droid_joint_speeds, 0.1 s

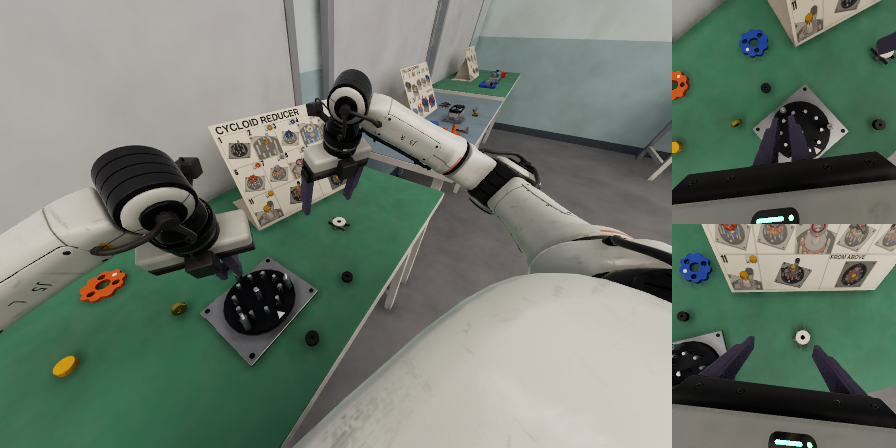R joints 67 53 -48 107 -111 104 46, 516 -301 130, 30 -2 -95, -7 -100 0, 108. L joints 78 9 -71 102 -120 102 69, 466 -39 110, 35 -10 -93, -26 -97 0, 16. Torso joints 339. Base. Camera 137 -49 464, 60 -44 -67, -59 -81 0

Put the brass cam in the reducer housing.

[-0.04, 0.01, -0.01, 0.01, -0.02, -0.04, 0.00, 0.16, 0.16, 0.18, 0.08, -0.28, 0.64, -0.17, -1.24, 0.84, 0.017, 0.000, 0.000, 0.00]
